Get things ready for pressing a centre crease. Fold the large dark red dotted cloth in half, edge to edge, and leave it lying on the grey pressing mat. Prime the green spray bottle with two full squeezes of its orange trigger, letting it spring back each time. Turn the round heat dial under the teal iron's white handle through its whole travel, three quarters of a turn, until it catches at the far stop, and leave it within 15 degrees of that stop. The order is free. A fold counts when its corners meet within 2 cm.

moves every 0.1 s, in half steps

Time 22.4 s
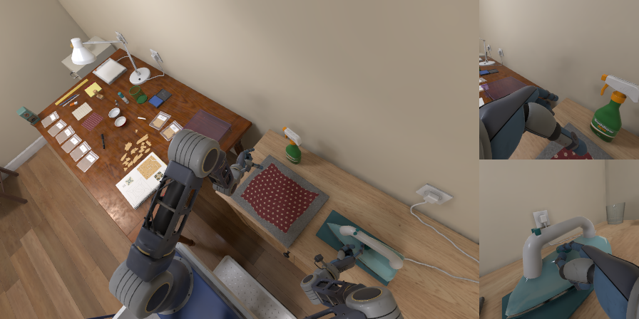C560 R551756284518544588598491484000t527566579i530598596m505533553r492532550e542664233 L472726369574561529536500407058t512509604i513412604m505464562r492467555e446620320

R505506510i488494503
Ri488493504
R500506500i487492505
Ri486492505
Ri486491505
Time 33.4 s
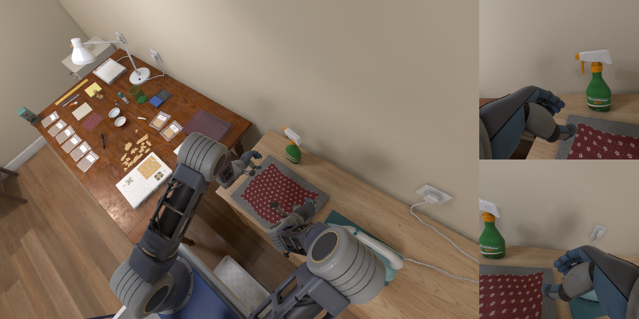C560 R514729318491585552595492530034t512516605i517562606m504563605r489563603e522622257 L474734369555583508495512401034t513484604i517437605m503437605r490437603e451622318

R509522517479482489500i500497500m500497500r500496500 L506516500506526524500m500503500r500505500
R509524517479482489500t500501500m500499500 L506516498506526524500t501500500i500502500m500501500
R509524519479482491500t501509498i500493499m500497499 L506516498506526524500t501492499i500506499m500503500
R509524519479482491500t500504500i500497500m500499500 L506516500504526524500t500498500i500503500m500501500
R507522520479480489500t500500501i500501500 L506516500504526524500t500491499i500506499m500503500
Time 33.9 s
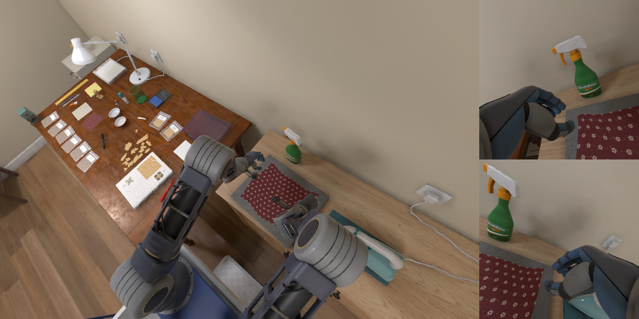C560 R517736323491594533587491548023t513523604i517557605m504560605r489561603e516622263 L475739369536593500468513406024t513479604i517443605m503440605r490440603e454625316

R507522520479482489500t500496501 L508516497506526524500t499502500i500497500m500501500
R509524517479482489500t500497500 L508518495506526524500i500497500m500500501
R509524517477482492500 L506516498504526524500t500505501m500499500e521514490
R509524519477482492500 L506516498504528524500
R509524519479482489500 L506518498506528524500
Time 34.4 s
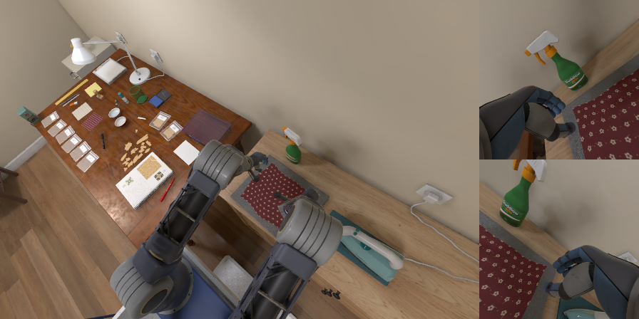C560 R520744327496599512577496564028t513519604i517560605m504560605r489560603e508623271 L476745368514599498443507418028t513481604i517441605m503440605r490440603e459628314

R509524517481482489500 L508518495506526522500
R507518514483484493500 L506514496503520520500
R503512510488488495500 L504510498503516516500
R500506506 L502504498
R500500500 L500500498500502502500
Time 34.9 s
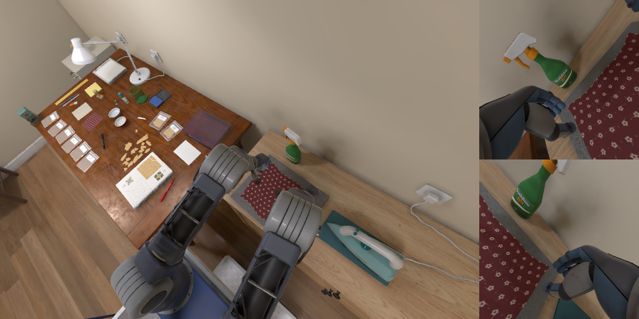C560 R521748330500600500569500572028t513519604i517560605m504560605r489560603e501627277 L477748368500600500431500428028t513481605i517441605m503440605r490440603e462630312

hold
L500496498500500500500
hold
hold
L500498498
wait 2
R507510508 L508510505
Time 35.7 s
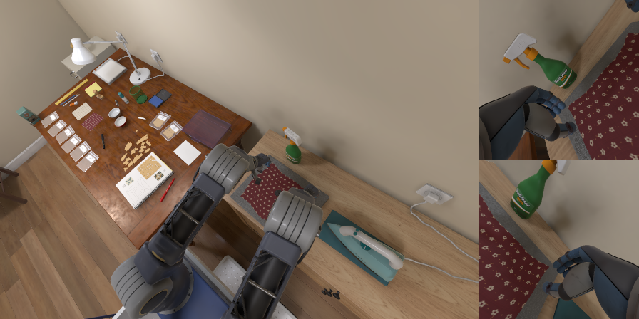C560 R521748330500600500569500572028t513519604i517560605m504560605r489560603e501626277 L478748368500600500431500428028t513481605i517441605m503440605r490440603e462630312

R513524519 L517524517
R522536528500498500500 L526538528
R526544532e505558514 L531544534
R524548526e505560512 L526548526500498500500
R515546517e505558510 L515546517
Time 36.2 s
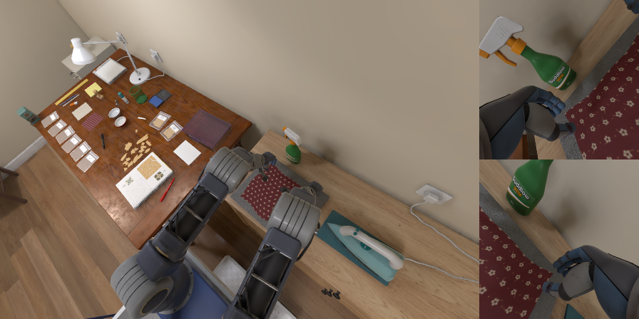C560 R527758337500600500569500573028t513519604i517560605m504560605r489560603e502639281 L484759375500600500431500428028t513481605i517441605m503440605r490440603e462642316

R509538509e502544506 L509538509
R502528504e502534504 L504528504
R500514500 L502514500
hold
hold
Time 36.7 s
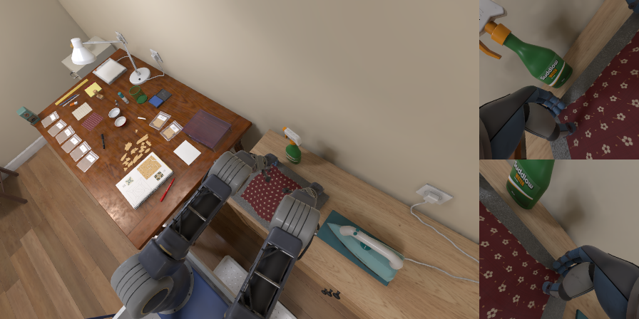C560 R528765339500600500569500573028t513519604i517560605m504560605r489560603e503646282 L486765376500600500431500427028t513481605i517441605m503440605r490440603e462649317

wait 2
R498502498 L498502498
R498506498 L498506498
R500506498 L498508498
R500506500 L500506498
R500506500 L500506498
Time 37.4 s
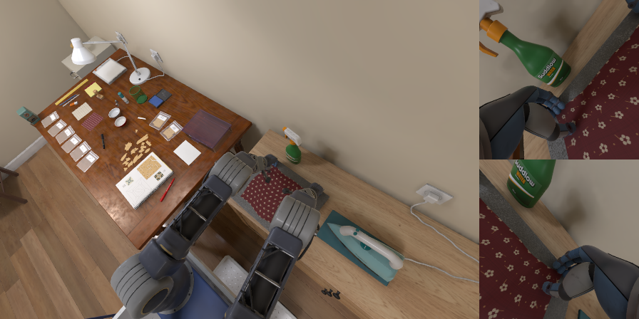C560 R528767339500600500569500573028t513519604i517560605m504560605r489560603e503648282 L486767376500600500431500427028t513482605i517441605m503440605r490440603e462651318

R500496498 L500498498t500499500
hold
hold
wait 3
R498500498 L500500498
R498502498t500505500i500495500m500495500r500494500 L498502498t500494499i500504500m500505500r500506500
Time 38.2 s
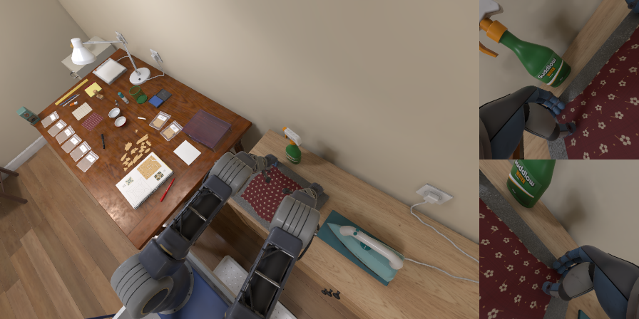C560 R528767339500600500569500573028t513519604i517560605m504560605r489560603e503648282 L486767376500600500431500427028t513482605i517441605m503440605r490440603e462651318

R498502498 Lt500494500
R496500496t500505500i500495500m500495500r500494500 L496502496i500504500r500506500
Rt500504500i500494500m500495500r500494499 L496502494i500504500m500505500r500506499
R496500494t500504500i500495500m500495500r500494500 Lt500500499i500504500m500505500r500506500
Ri500494500m500495500r500494500 L496504496i500504500r500506500
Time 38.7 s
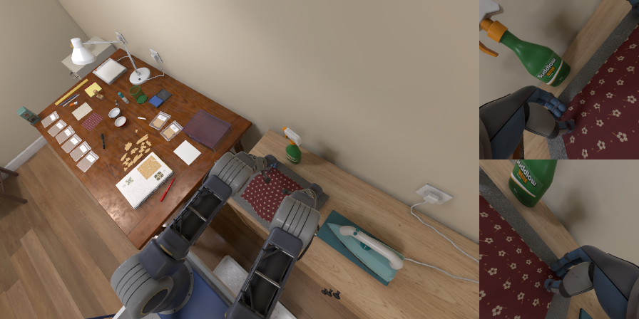C560 R528767338500600500569500573015t513525604i517552606m504553605r489551602e503648282 L485767376500600500431500427018t513478605i517446605m503447605r490449602e462651317

R496500494t500504500i500494500m500495500r500495500 L496504494i500504500m500505500r500505500
Rt500504500i500494500m500495500r500494500 L493502492t500501500i500505500m500505500r500506500
R496500494t500504500i500494500m500495500r500494500 Lm500505500r500506500
R496500494t500505500i500493499m500495500r500494500 L493504492i500505500m500505500r500506500
R496500494t500505500i500493499m500495500r500494499 L493504492i500506500m500505500r500506499
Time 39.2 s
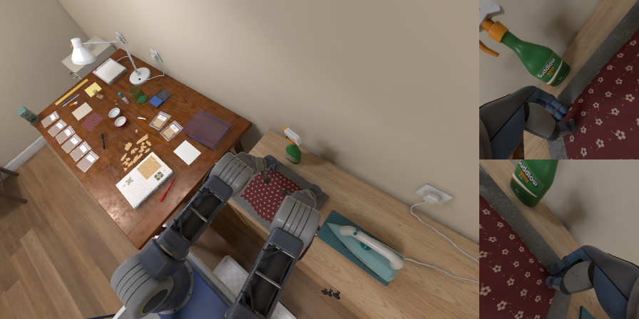C560 R527767338500600500569500573003t513530605i517544606m504546605r489543603e503648281 L485767375500600500431500427014t513479604i517451606m503453605r490457603e462650317

R496500494t500505500i500494498m500495500r500495499 L493504492m500505500
R498502494t500506500m500495500 L493504492i500507499m500506499
R498502494t500505499i500497499m500498499 Li500502499m500506500r500501500
Rt501509497i500494498m500497498 Lt500495500i500505499m500501500
Rt501514495i499491496m500496497 Lt501490499i500506498m500501499
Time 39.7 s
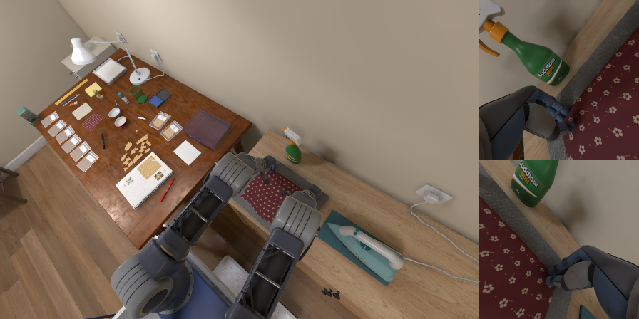C560 R527767337500600501569499573000t512531606i518542605m503542606r489538602e503647281 L484767375500600500431500427008t513479604i517456606m503461605r490462602e462650317

Rt501516495i498490496m500495498 Lt501486497i500508497m500501498
Rt501516495i498490496 Lt501487497i499509497m500503499
Lm500503499
L498502498
Lt501489497i500506497m500503499
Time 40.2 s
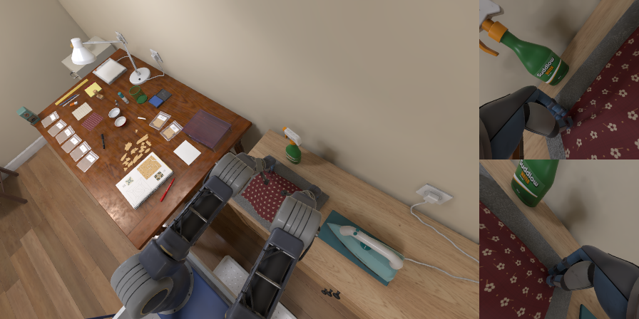C560 R526767337500600501569500573000t512531605i518542605m503541605r489538602e503647281 L484767374500600500431500427000t513473604i517461604m503462604r490462602e462650317

hold
R496496494 L494496494
R489484487 L487484487
R485472481 L483472481
R480464479 L480464479
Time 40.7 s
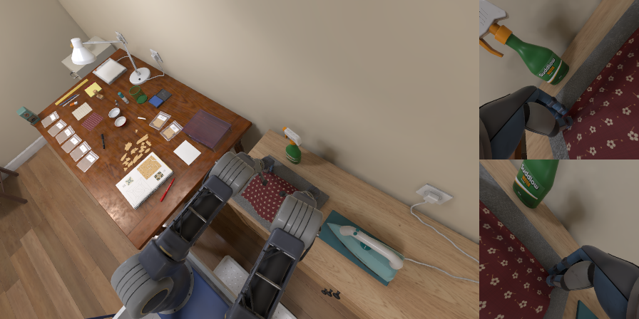C560 R525764335500600500569500573000t512532605i518542605m503541605r489538602e504643281 L482764372500600500431500427000t514472604i519460605m503463604r490462602e463647316

R480464479 L480464479
R485470483 L485470483
R491480489 L489480489
R493492492
hold
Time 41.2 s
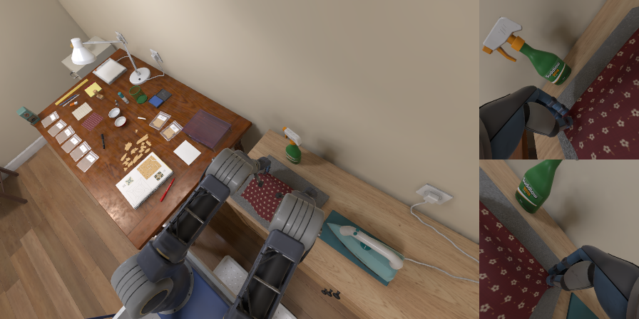C560 R521758331500600501569500573000t512532605i518542605m503541605r489538602e503636279 L479758369500600500431500427000t514472604i519460605m503463604r490462602e463640314

R500498498
hold
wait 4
R489488487505500492500 L487488487508500493500
R476476474515500485500 L476476474515500485500
R467470464521500480500 L467470466521500480500
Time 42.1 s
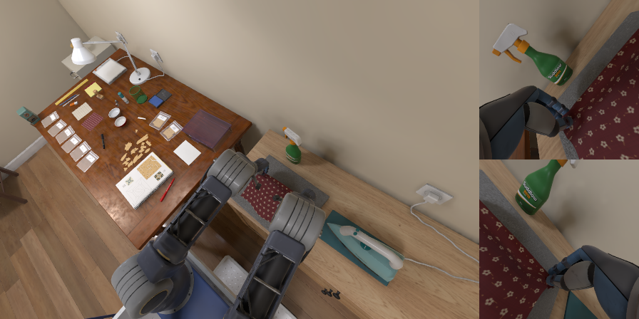C560 R519756329506600505569492572000t512532605i518542605m503541605r489538602e504635278 L476756366505600505432507427000t514471604i519460605m503463604r490462602e465639313

R463474461522500478500 L463474463522500478500e511508491
R459490461524498476500 L461488461524500476500e508528499
R459508457526498476500 L461504461526502476500e501550510
R461522457526500478500 L461520459524500478500e491568519
R461532457524500478500 L461532459524500478500
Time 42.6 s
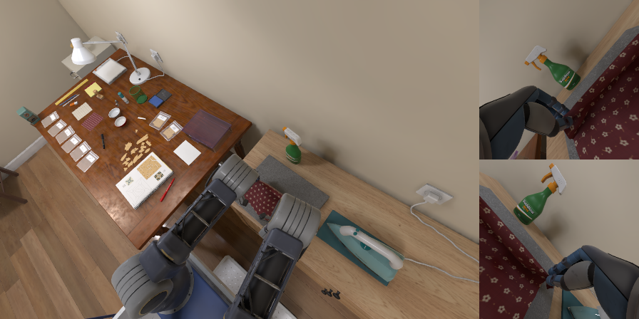C560 R509755319526593528563462568000t512531606i518542605m503541605r489538602e502643282 L467755357526593527436537433000t514471604i519460605m503463604r490462602e466648314

R461536457524500476500 L461538461524500476500
R463536459522500478500e475606514 L463538463524500476500
R469528466519500483500 L470530468521500480500
R478520476515500487500 L478522476515500485500
R487510485509500491500 L489510485
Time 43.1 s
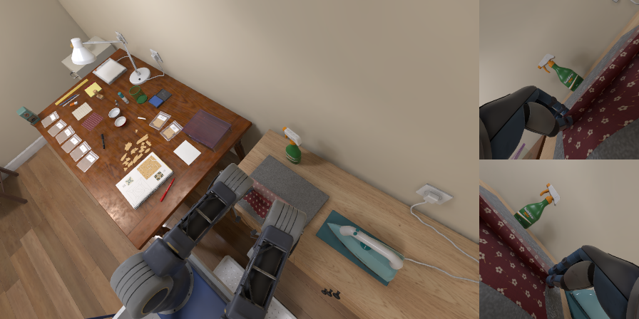C560 R501763310541580544555440559000t512531606i518542605m503540605r489538602e495666285 L459763349542580544445561442000t514471604i519460605m503463604r490462602e459670318

L496502494504500498500
hold
hold
hold
hold
R502500500
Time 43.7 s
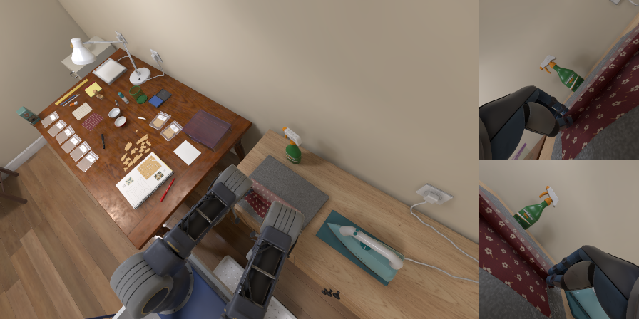C560 R500763310542579545554438558000t512531606i518542605m503540605r489538602e495668285 L458764348542578545446562443000t514471604i519460605m503463604r490462602e459672318

hold
hold
hold
R493500492 L494500494
R487502489 L487502489
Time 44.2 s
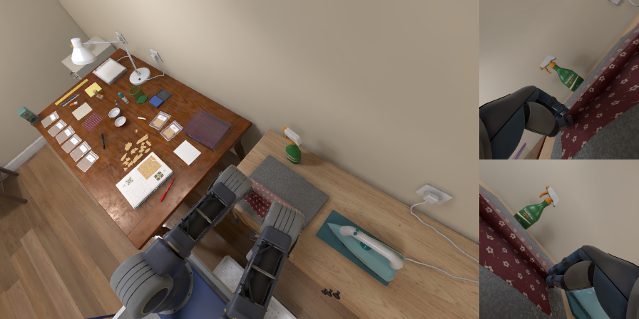C560 R500764309542579545554438558000t512531606i518542605m503540605r489538602e495668285 L458764348543578545446562443000t514471604i519460605m503463604r490462602e459672318

R485504489 L485504487
R487504491 L487504489
R493502492t501509496i499496498m500502499r500505501 Lt500495499i499501500m500496501r499495501
Rt500497499i500508501m500512501r499510501 L496498496t499503500i499490501m499486502r499489501
Rt500489499i500516501m500516500r500519501 Lt499509501i500481502m500482502r499481501
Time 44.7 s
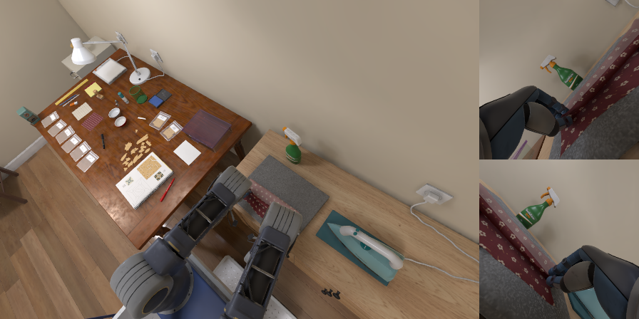C560 R498765308542579545554438558002t512530605i518542606m503546605r489544602e494670286 L456765346542578545446562443003t513471604i518456606m502455605r489455603e458674318

Rt501488499i500519500r500519501 Lt499511501i500482500m500482500r500486500
Rm501510500r501512500 Li499488499m501489499r501492499
Rt500495500i500507499r501506499 Lm501494499r501494499
L500500498
R498498498t500497501 Lt500505500
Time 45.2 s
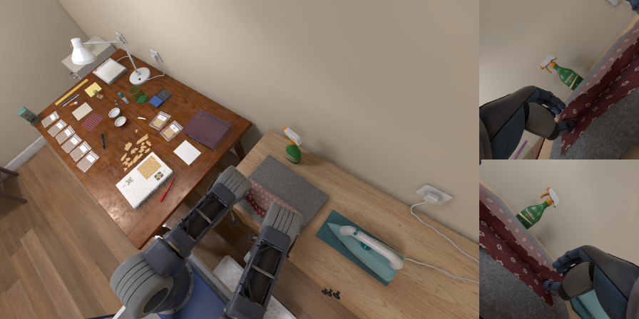C560 R498765308542579545554438558026t512521604i518560606m504559606r490560602e494670286 L456765346542578545446562443024t513478604i517441605m503441605r489440602e458674318

Lt500506500
Rt500496501
Rt500496500 Lt500507501
R498498500 L500498498
R498496498t501495500 L498496498t500507501
R500494498 L498496498t500507501
L500496498
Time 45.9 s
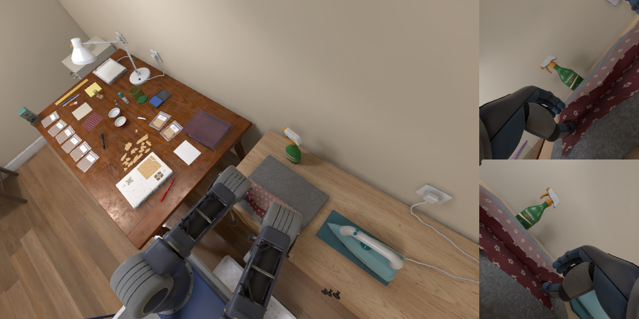C560 R498764308542579545554438558030t513517604i518560606m504559606r490560602e494669286 L456764346542578545446562443028t513481604i517440605m504441605r489440602e458674319

R500494498 L500494498t500504501i500499500r500503500
R498494498t500501501 L500494498t500496500i500502500m500501500r500505500
R498494498t500502500 L500494498t501490498i500504499m500502499
R500494498 L500494500
R500494500 L498494500t500494499i500503500m500502500r500502500
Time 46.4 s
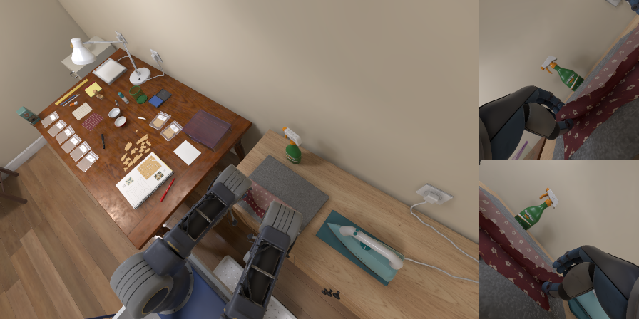C560 R498763308542579545554438558028t513518605i518560606m504559606r490560602e494668286 L456763346543578545446562443018t514474603i517444604m504442604r489445602e458673319

Rt499501500 Lt499500500i500500501
L500496498t499503501r500502500
Lr500502500
Lm500501500r500502500
hold
Lr500501500
L498498498
Lt500501500
L498500498
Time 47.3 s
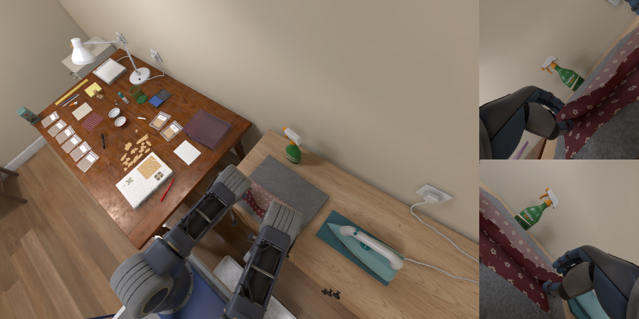C560 R498763308542579545554438558028t512519605i518560606m504559606r490560602e494668286 L456763346543578545446562443020t513476604i517443605m504444605r489448602e458672319

hold
L498498498
hold
R498498496496500504500 L498498498494500504500e510496493
R498500494487500511500 L498500496487500511500
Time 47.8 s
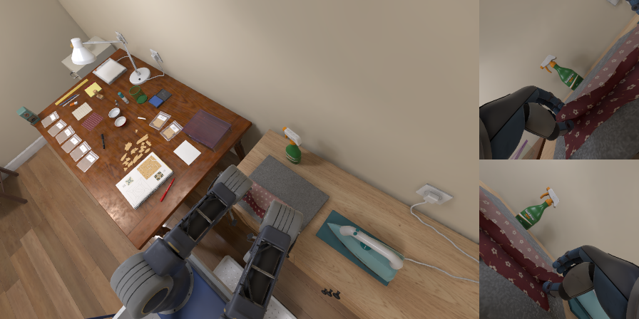C560 R498763307540581543555441559028t512519605i518560606m504559606r490560602e494668286 L455763346541581543444559441021t512477604i517443605m504444605r489448602e459672318

R496500494481500517500 L495500492481500517500
R491500491478502522500 L491500489478500522500
R489500487476502522500 L487502485478500522500
R487500485476500522500 L485502483478500522500
R483502481477498520500 L483500481478500522500
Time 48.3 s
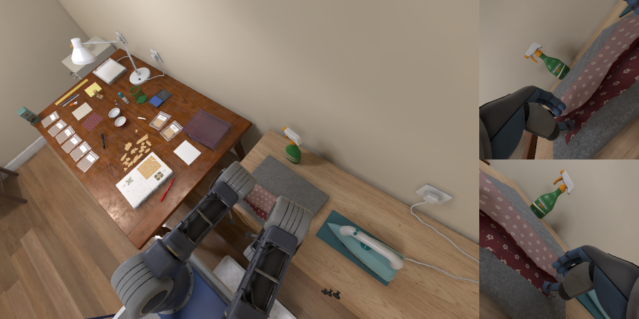C560 R494764304523594524565467569028t512519605i518559606m504559606r490560602e499656284 L452765342523594525435534432021t512477604i517443605m504444605r489448602e463662316

R482502479481500517500 L480500479479500518500t500504501i500497500m500496501r500493500
R480500477485500515500 L478500476485500513500
R478500478491500511500 L478500476491500511500r500493500
R476500476494500504500 L476500474494500506500m500499500
R476498474 L474498472r500498500
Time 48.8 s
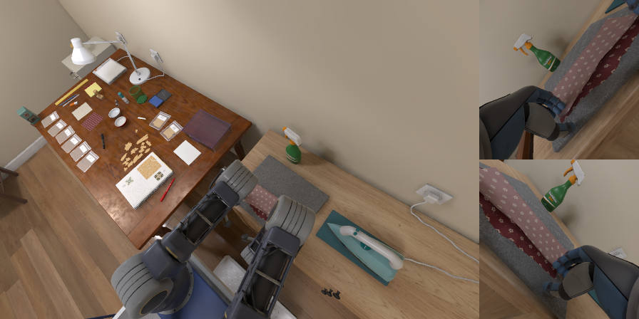C560 R488765298514598514567481572028t512519605i518559606m504559606r490560602e500651283 L445765335513598514433520429028t512481605i517441605m504440606r489441602e465658315

R476496472 L474496472e498518500
R476494472504500498500 L474494472504500496500
R478486478508500493500e494518504 L478486476508500493500
R483474483508500493500e494506502 L483474481508500493500
R491460485509500491500t500489500i500511500m500511500r500511500 L487460489509500491500t500511500i500489500m500489500r500489500
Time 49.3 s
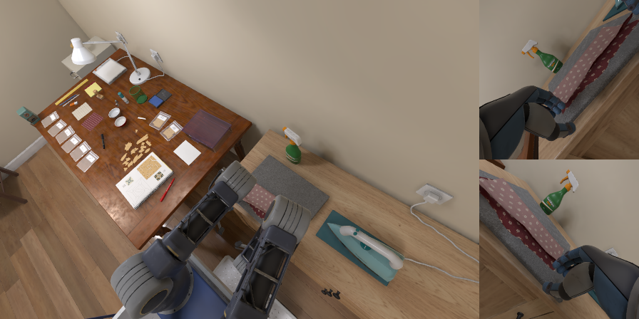C560 R483760292518597518566475571028t512519605i518560606m504560606r490561602e498655285 L440761329518597519434526430028t512481605i517440605m504440605r489440602e463662316

R495444484513500489500t500479500i500521500m500521500r500520500 L485444493511500489500t500521500i500479500m500479500r500480500
R505434482515500487500 L484434501515500487500r500481500
R519428481515500485500r500512500 L483428513517500485500
R527432482515500485500 L484430521515500485500
R527438484515500485500 L487438521513502485500e468468522
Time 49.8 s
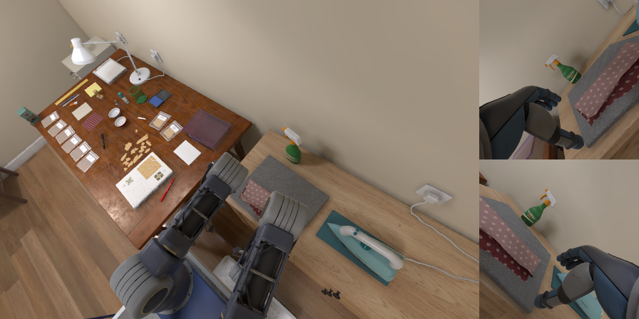C560 R488743288530590531562457566069t512498605i518580606m504580606r490581602e496648285 L436743333530590531438543434069t512502605i517420605m503420605r489420602e458656321

R521450486513500489500e488476503 L489450517511502487500e458464529
R513462491509500491500e478478508 L491462513509500491500e462468523
R508478493e482486505 L494478506506500496500e477480512
R504490496 L498490500
R500498498502500500500
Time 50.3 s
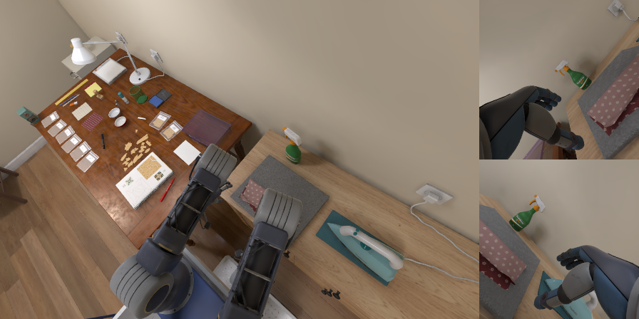C560 R491736287534587536559450564070t512498605i518580606m504580606r490581602e493643286 L435736336535587536440550437070t512502605i517420605m503420605r489419602e450649325

hold
hold
R501510508492500507500t500501500r500497500 L506510502492498507500t500499500i500502500r500502500e500480498
R503522518483500513500t500506501i500497501m500499500 L516522505485500515500t500494501i500504501m500502500e502460494
R506528524479502520500t500501500i499500500m499500500 L523528506479500520500t500499500i500501500m500501500r500502500e513454485
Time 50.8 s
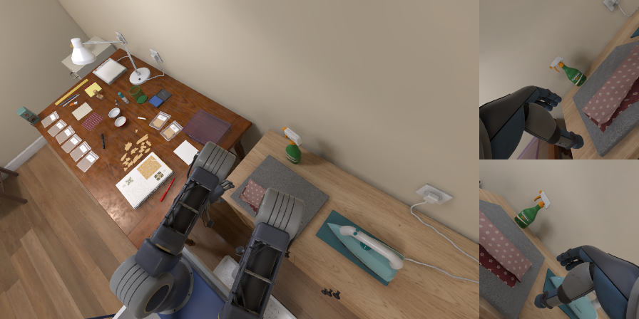C560 R491739289528591529562459567067t512500605i518579606m504580606r490579602e494640285 L437740336528591530437541434066t512500605i517422606m503420605r489421602e450645325

R508532525478502522500t500505501i500498500m500499500 L525532506478500522500t500495501i500503501m500502500e532462474
R508532525476500524500t500508501i500496500m500497500 L527532506476500522500t500502500i500499500m500500499e540468467
R506534526474500524500t500510501i500495501 L525532506476500524500t500497500i500502500m500501500
R506534528474500524500t500498499i500500499m500499500 L525534506476500524500t500493500i500504500m500502500
R506534528476500522500t500496499i500501499 L527536506476500524500t501490500i500505500m500503500
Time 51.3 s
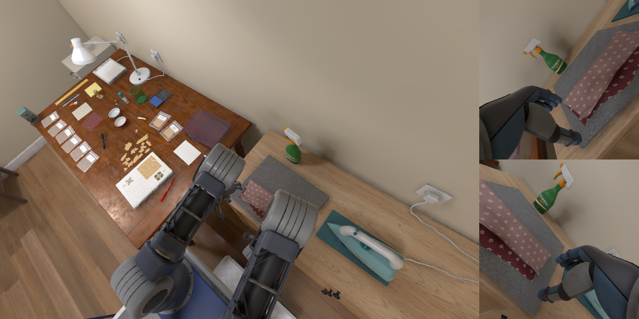C560 R493749296508599507568490572058t512506606i518576606m504577606r490578602e499630280 L444750338507599508431511428059t512495605i517425606m504422605r489421602e459637317

R506536526476500522500t500493499i500502499 L525536506476500524500t500502499i500498499m500501500
R504540524476500524500 L520538505476500522500
R501544512481500519500 L512544499481500517500m500499500
R494546500487500513500 L502546494487500515500i500499500
R489536491491500509500 L491536489493500509500e510534499
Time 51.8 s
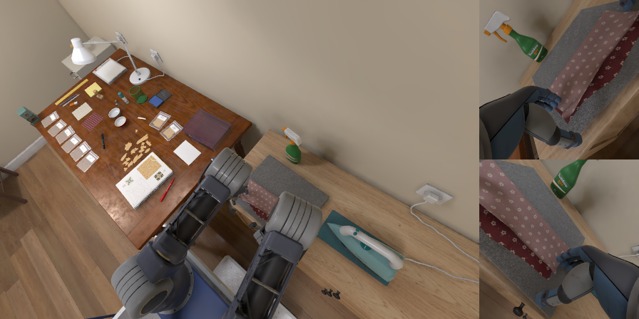C560 R492761300491599489568514572064t512501605i518577605m504578606r490578602e502632279 L447761337490599490432486428063t512498604i517422605m504423605r489421602e463638314

R487524485 L487524485496500504500
R487514483 L487514483
R487510485 L487510485
R489510491 L489508491
R494508494 L494508494
